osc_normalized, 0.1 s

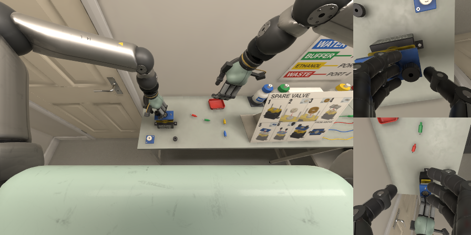R 467 -177 314, 20 24 -95, -98 3 -19, 44, tips 0 -32 145, 23 30 146, 0 30 146, -23 30 146. L 461 109 139, 0 1 -100, 26 97 1, 35, tips 0 26 145, 23 -24 147, 0 -26 147, -23 -23 146. Base. Head 0 60. Camera 122 -1 679, 50 0 -87, 0 -100 0

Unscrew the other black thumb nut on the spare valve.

[0.000, 0.000, 0.000, 0.000, 0.000, 0.000, 0.29, 0.000, 0.000, 0.000, 0.000, 0.000, 0.000, 0.000, 0.000, 0.000, 0.000, 0.000, 0.000, 0.001, -0.003, 0.001, -0.007, 0.009, -0.333, 0.46, 0.000, 0.000, 0.000, 0.000, 0.000, 0.000, 0.000, 0.000, 0.000, 0.000, 0.000, 0.000, 0.000, 0.000, 0.000, 0.000, 0.000]
